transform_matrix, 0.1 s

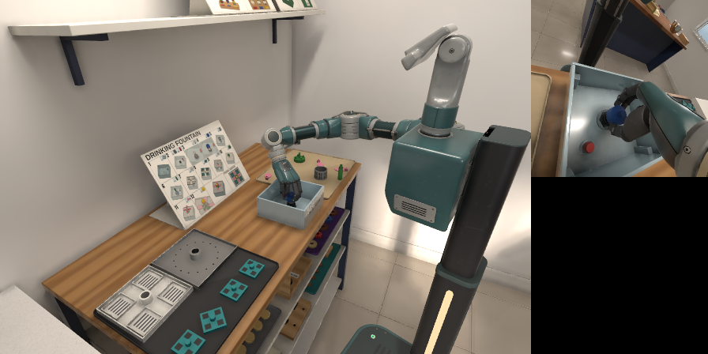R 469 63 948, -1 -2 -100, -95 30 0, 34, tips 14 22 124, 24 71 125, 6 72 125, -10 43 56, -22 42 51. Base. Camera -139 830 1565, 61 -63 -48, -73 -68 -3
matrix: -0.299 -0.954 -0.008 0.469 -0.954 0.299 -0.015 0.063 0.017 0.003 -1.000 0.948; gripper: 0.034; thumb: 0.014 0.022 0.124; index: 0.024 0.071 0.125; middle: 0.006 0.072 0.125; ring: -0.010 0.043 0.056; little: -0.022 0.042 0.051
base: 0.000 0.000 0.000

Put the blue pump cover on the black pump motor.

matrix: -0.303 -0.953 -0.011 0.469 -0.953 0.303 -0.021 0.063 0.024 0.004 -1.000 0.939; gripper: 0.019; thumb: 0.014 0.029 0.123; index: 0.023 0.068 0.125; middle: 0.006 0.068 0.124; ring: -0.011 0.042 0.056
